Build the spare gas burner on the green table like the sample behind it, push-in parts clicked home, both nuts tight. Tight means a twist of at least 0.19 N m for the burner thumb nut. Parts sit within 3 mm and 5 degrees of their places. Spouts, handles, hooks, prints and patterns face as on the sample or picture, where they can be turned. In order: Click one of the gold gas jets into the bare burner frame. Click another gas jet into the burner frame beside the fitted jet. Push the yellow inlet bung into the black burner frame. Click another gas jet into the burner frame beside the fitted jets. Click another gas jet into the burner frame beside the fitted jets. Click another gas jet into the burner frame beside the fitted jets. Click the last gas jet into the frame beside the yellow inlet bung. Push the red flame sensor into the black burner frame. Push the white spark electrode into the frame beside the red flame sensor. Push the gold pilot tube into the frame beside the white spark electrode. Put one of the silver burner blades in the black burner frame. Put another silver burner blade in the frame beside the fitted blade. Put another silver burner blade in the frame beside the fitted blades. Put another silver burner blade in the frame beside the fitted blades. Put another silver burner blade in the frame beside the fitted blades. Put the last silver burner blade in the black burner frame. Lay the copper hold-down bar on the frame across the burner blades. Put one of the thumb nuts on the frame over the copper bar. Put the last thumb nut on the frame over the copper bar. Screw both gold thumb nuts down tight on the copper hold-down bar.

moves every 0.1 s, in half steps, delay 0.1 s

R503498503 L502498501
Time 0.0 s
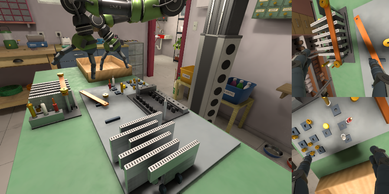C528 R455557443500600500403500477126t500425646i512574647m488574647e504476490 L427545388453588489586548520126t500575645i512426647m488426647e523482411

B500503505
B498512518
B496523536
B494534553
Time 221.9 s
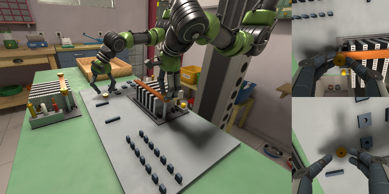C528 R449577403500600500591500541036t500473645i512526647m488526647e529508467 L519557357502600498463502593018t500518645i512482646m488483647e597514387

R502524501
R502520500
R502514501
hold
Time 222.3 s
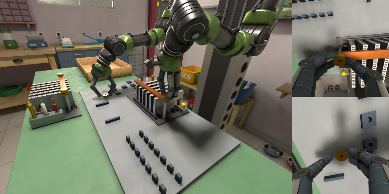C528 R449581403500600500591500541036t500473645i512526647m488526647e529508467 L519557357502600498463503593018t500518645i512482646m488483647e597514387

R500502502
hold
hold
hold
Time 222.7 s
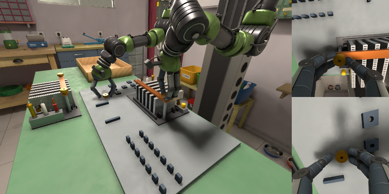C528 R449582403500600500591500541036t500473645i512526647m488526647e529508467 L519557357502600498463503593018t500518645i512482646m488483647e597514387

Rt500504500i500495500m500495500
R502498501t500505500m500494500
Rt500505500i500494500
Rt500505500i500494500m500494500
Rt500505500i500494500m500494500
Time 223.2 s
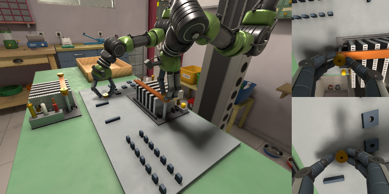C528 R449582403500600500591500541026t500478645i512521647m488521647e529508467 L519557357502600498463503593018t500518645i512482646m488483647e597514387

Rt500505500i500494500m500494500
Rt500501500i500499500m500499500
Rt500504498i500497498m500497498
Rt500507497i500495498m500495498
Rt500509496i500493497m500493497
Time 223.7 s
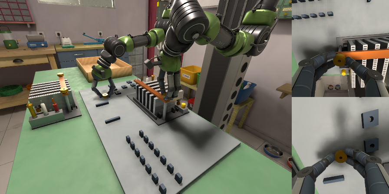C528 R449582403500600500591500541020t500480646i512518647m488518647e529508467 L519557357502600498463503593018t500518645i512482646m488483647e597514387

R502494501
R515476500500498500500m500493498
R529456501500496500500t500507498i500493498
R553436499500490500500
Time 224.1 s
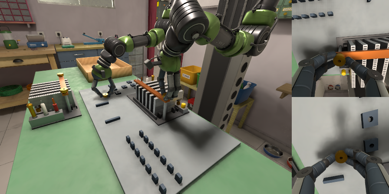C528 R450581403500600500591500541018t500482645i512517646m488517647e529508467 L518557357502600498463503593018t500518645i512482646m488483647e597514387

R574424498500486500500
R590420498502480500500
R597420498501476498500
R598422498501474498500
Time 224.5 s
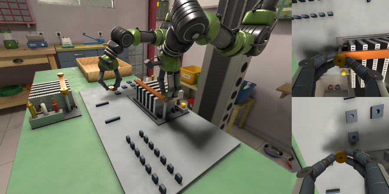C528 R460570403500600500588500548018t500481645i512517646m488517647e537512472 L519557357502600498463502593018t500518645i512482646m488483647e597514387

R598422498501474498500
R600426497501474498500
R600432497501476498500
R590456498501480498500
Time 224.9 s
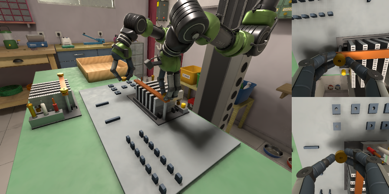C528 R476557402500600501580499560018t500481645i512517646m488517647e546515477 L519557357502600498463502593018t500518645i512482646m488483647e597514387

R572480498501486498500
R545496499501492498500
L500500502
hold
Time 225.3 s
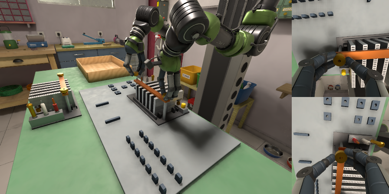C528 R489552401501600502573498568018t500481645i512517646m488517647e550516481 L519557357502600498463502593018t500518645i512482646m488483647e597514387

hold
hold
R500504502500500498500
R501510504 Li500506499
R501514504
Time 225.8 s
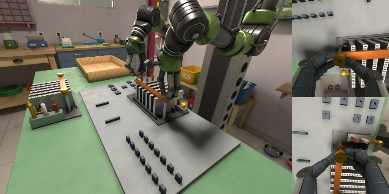C528 R490552401502600502573497568018t500481645i512517646m488517647e550516481 L518557357502600498463503593018t500518645i512482646m488483647e597514387

R501514504
R500512502
R500510502
R502512501
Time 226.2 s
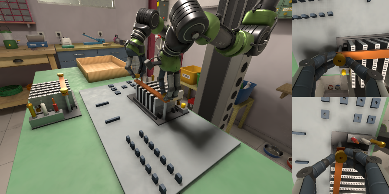C528 R490554401502600502573497568018t500481645i512517646m488517647e551516481 L518557357502600498463503593018t500518645i512482647m488483647e597514387

R502512501498502500500
R502510501498512500500
R500504502498528500500
R500500502500554500500
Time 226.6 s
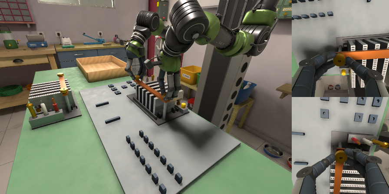C528 R490556401502600501574497567019t500481645i512517647m488517647e551516482 L518557357502600498463503593018t500518645i512482647m488483647e597514387

R500500502500574500500
R500500502500588500500
R500498502500592500500
R500498502500594500500
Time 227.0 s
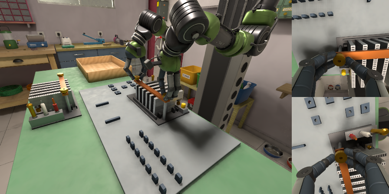C528 R490557401503600500593497536018t500481645i512517646m488517647e550516479 L518557357502600498463503593018t500518645i512482647m488483647e597514387

R500498502500596500500
R500500502500596500500
R501500504500596500500
R501498504502594500500
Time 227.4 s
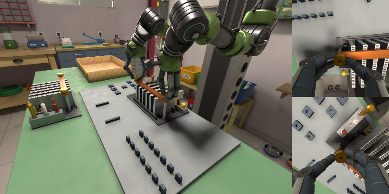C528 R490557402503600498598497481018t500481645i512517646m488517647e548514473 L518557357502600498463503593018t500518645i512482647m488483647e597514387

R501498504502588500500
R500498502502564500500
hold
hold
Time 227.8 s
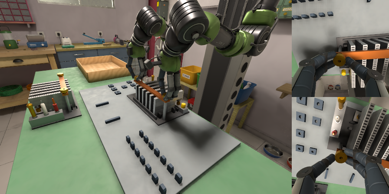C528 R490557402502600498577497436018t500481645i512517646m488517647e544512466 L518557357502600498463502593018t500518645i512482647m488483647e597514387

hold
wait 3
R502500501
Re500490500 Le500490500
Re500480502 L500502502e500480500
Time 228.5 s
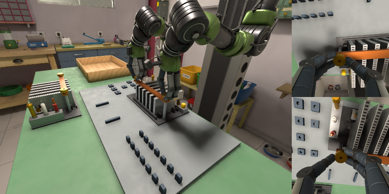C528 R490556402502600498573497432018t500481645i512517647m488517647e544511466 L518557357502600498463503593018t500518645i512482647m488483647e597514387

Re500468502 Le502468501
Re500460502 Le502460501
Re500456502 Le502456501
Re500456502 Le500456502
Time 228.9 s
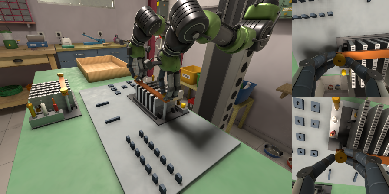C528 R490556402502600498573497432018t500481645i512517647m488517647e544507466 L518557357502600498463503593018t500518645i512482647m488483647e597510387

Re500460500 L502500501e500460500
Re500468500 Le500468500
R500498502
hold
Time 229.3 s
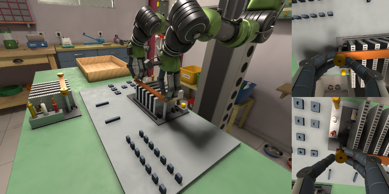C528 R490557402502600498573497432018t500481645i512517647m488517647e544500466 L518557357502600498463502593018t500518645i512482647m488483647e597503387

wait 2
R502496501501500504500t500505499i500496499m500496499 L502496501500500502500t500495498i500504499m500505498
R502492501503500505500t500501500i500499500m500499500 L504492499503500503500t500499500i500501500m500501500
R502490501t500499500i500501500m500501500 L504490499t500501500i500499500m500499500
R500488502502494501500t500498500i500503500m500503500 L502488501502494501500t500502500i500497500m500497500
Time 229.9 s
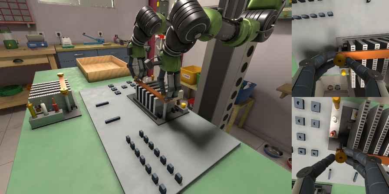C528 R490556402501600499573499432020t500481645i512517647m488517647e545500466 L519556356501600499463502593019t500518646i512482647m488482647e598502387

R500482502500458500500t500497499i500504499m500504499 L502480501500460502500t500503500i500496500m500496500
R500476502500418500500 L500474502500422500500t500503500i500495500m500495500
R499476502500388500500t500499500i500503500m500503500 L499474502500392500500m500497500
R496480501499376502500t500499500 L493480506500382500500i500498500
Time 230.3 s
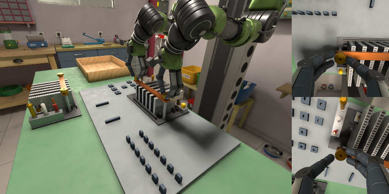C528 R490554401501600500585499448026t500478645i512521646m488521646e546501469 L519554356501600500446501584026t500522646i512479647m488479647e601503389

R487488497499372502500 L484488504499378502500
R479496491499372502500 L476496502499378502500i500501500
R479500483498372500500t500499501 L474500494499378502500
R484502479498378500500 L477502489500384502500
